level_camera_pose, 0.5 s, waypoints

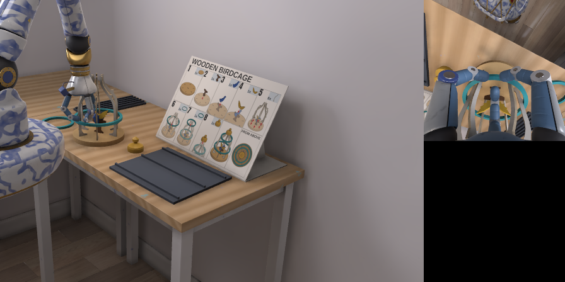R -372 595 1536, 5 100 -7, -62 8 78, 24, tips 0 -19 133, 16 9 132, -19 12 132. Base. Camera 1478, 2 38 92, 100 -6 0
R407649634505600493438508578024t500500500i500500500m500500500 B500500500

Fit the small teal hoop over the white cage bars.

R397638609504600493438508578022i500500499m502498501
